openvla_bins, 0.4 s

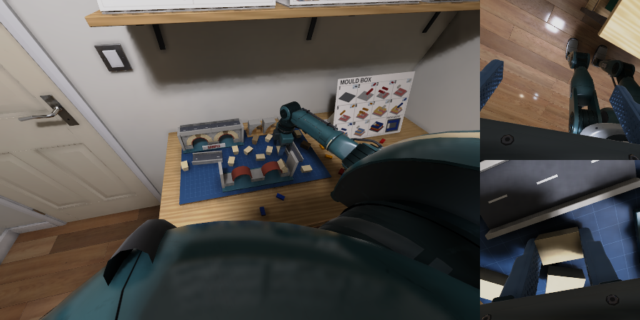R 190 -51 765, 0 64 77, 8 77 -64, 39. L -390 114 186, 0 64 77, 90 -34 28, 110. Base. Head -26 50. Camera 1408, 0 -64 -77

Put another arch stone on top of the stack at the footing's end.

125 103 77 126 117 133 82 128 128 128 128 128 128 255 128 128 128 128 128
